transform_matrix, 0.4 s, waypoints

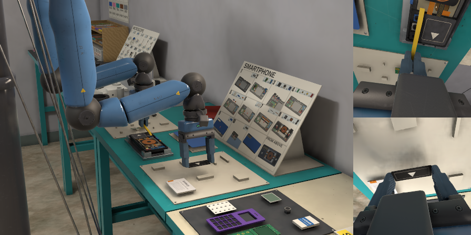R 405 -278 48, 0 -18 -98, 100 0 0, 72. L 373 99 55, 0 9 -100, -100 1 0, 6. Base. Camera -170 -1396 585, 39 87 -31, 91 -41 0
right matrix: 0.001 1.000 0.002 0.405 0.984 0.000 -0.177 -0.278 -0.177 0.002 -0.984 0.048; gripper: 0.072
left matrix: -0.009 -1.000 -0.001 0.373 -0.996 0.008 0.089 0.099 -0.089 0.002 -0.996 0.055; gripper: 0.006
base: 0.000 0.000 0.000

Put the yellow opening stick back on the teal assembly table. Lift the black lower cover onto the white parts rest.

right matrix: 0.001 1.000 0.000 0.414 0.972 -0.001 -0.235 -0.307 -0.235 0.000 -0.972 0.022; gripper: 0.070
left matrix: -0.008 -1.000 -0.001 0.373 -0.996 0.008 0.089 0.098 -0.089 0.002 -0.996 0.055; gripper: 0.000
